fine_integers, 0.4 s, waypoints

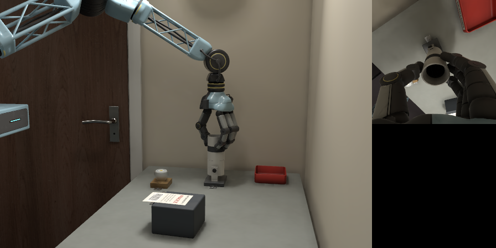R 760 420 988, 0 0 -100, 85 -53 0, 52, tips 0 -35 174, 30 22 175, 0 40 178, -30 29 176. Camera 857 -1002 1272, -14 98 -15, 99 14 0
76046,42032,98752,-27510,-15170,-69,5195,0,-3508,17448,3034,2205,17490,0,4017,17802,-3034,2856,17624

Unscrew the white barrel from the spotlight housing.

76083,41602,98935,-19873,-24303,-140,3720,0,-300,16345,3034,1809,17391,0,1524,17304,-3034,1564,17329
